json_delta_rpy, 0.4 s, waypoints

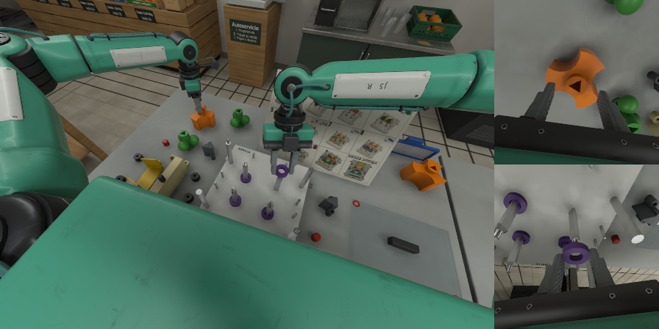R 378 10 991, -39 -13 -91, 33 -94 0, 36. L 618 398 926, 0 0 -100, -87 -50 0, 61. Base. Camera 122 24 1385, 51 17 -84, 32 -95 0

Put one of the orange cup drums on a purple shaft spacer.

{"right": {"position": {"x": -1.4, "y": -1.4, "z": -48.0}, "rotation": {"roll": 0.4, "pitch": 0.2, "yaw": 0.4}, "grip": 0.00}, "left": {"position": {"x": 1.5, "y": -0.7, "z": -3.0}, "rotation": {"roll": -0.1, "pitch": -0.3, "yaw": 0.0}}, "base": {"forward": 0.1, "left": 0.0, "turn_left": 0.0}}
